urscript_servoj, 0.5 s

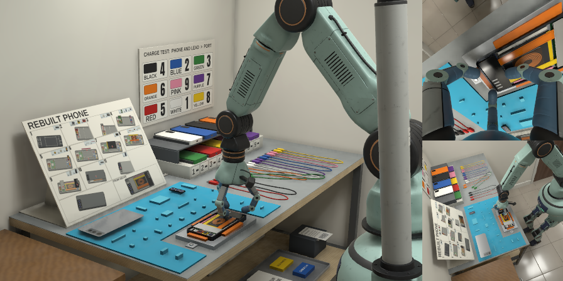R joints 6 29 118 0 26 -37, 415 -49 22, 1 -1 -100, 86 51 0, 48, tips 0 -32 132, 27 16 132, -28 16 133. Torso joints 290. Base. Camera -320 1192 614, 53 -81 -26, -84 -55 1
servoj([0.1073, 0.5010, 2.0591, 0.0071, 0.4535, -0.6427])
rq_move(170)
set_thumb([0.000, -0.032, 0.132])
set_index([0.027, 0.016, 0.132])
set_middle([-0.028, 0.016, 0.133])
set_torso([0.290])
set_base([0.000, 0.000, 0.0000])

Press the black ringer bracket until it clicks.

servoj([0.1023, 0.4904, 2.0609, 0.0055, 0.4625, -0.6363])
rq_move(187)
set_thumb([0.000, -0.028, 0.132])
set_index([0.023, 0.014, 0.132])
set_middle([-0.022, 0.013, 0.133])
